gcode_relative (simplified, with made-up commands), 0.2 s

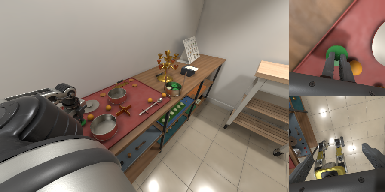R 370 -163 1253, 0 0 -100, 0 -100 0, 110. L 114 582 840, -4 8 -100, 87 49 0, 12. Base. Head 45 38. Camera 101 61 1313, 56 56 -62, 71 -71 0

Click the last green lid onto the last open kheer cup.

T2 G91 G1 X0.0 Y0.2 Z30.0 A0.0 B0.0 C0.0 S6.9
